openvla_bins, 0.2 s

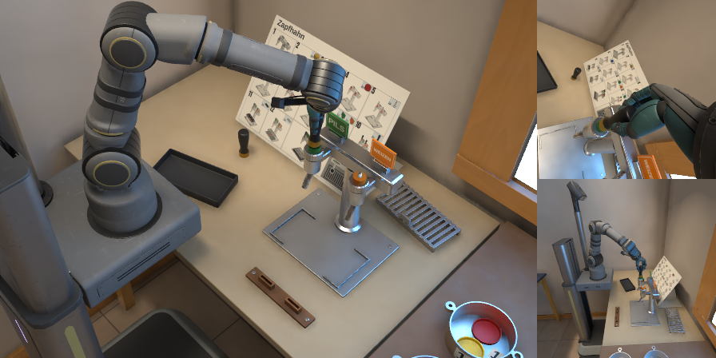R 94 -110 1291, -1 68 74, 17 -72 67, 19, tips 14 22 105, 19 54 105, 5 52 105. Base. Camera 1198, 1 -68 -73

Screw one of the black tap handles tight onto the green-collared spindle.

128 128 128 127 165 167 11 127 128 128 128 128 128 128 128 128 128 128 128
